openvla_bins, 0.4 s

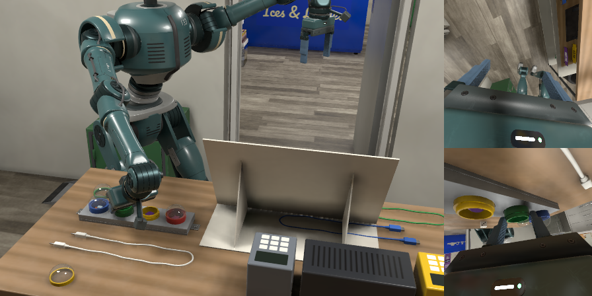R -254 148 1235, -39 39 83, -84 23 -50, 50. L 298 -294 1530, -1 90 43, -73 29 -62, 110. Base. Camera 1492, 1 -90 -43

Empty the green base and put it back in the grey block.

128 130 129 128 128 128 111 128 128 128 128 128 128 255 128 128 128
